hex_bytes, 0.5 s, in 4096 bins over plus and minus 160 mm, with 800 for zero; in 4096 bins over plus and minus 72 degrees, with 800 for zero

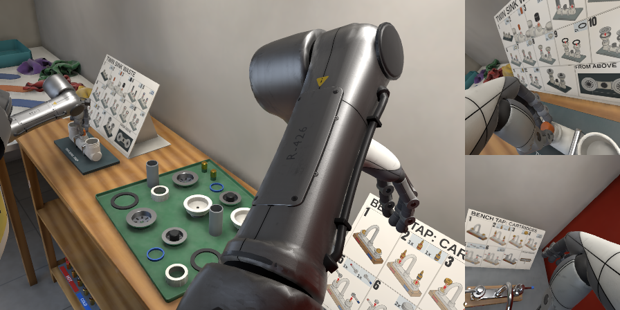R 176 354 446, 0 100 0, 99 0 14, 104, tips 9 -10 133, 25 112 135, 7 113 135, -11 113 131. L -515 741 1371, 0 100 0, 1 0 -100, 9, tips 16 -37 134, 26 -63 136, 7 -62 135, -11 -47 60. Base. Camera 843, 3 51 86, 100 -5 0

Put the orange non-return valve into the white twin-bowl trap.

8008008008008008000008008008008008008008008008008008008007FC7F6836800800800FFF800800800800800800800800800800800800800800800
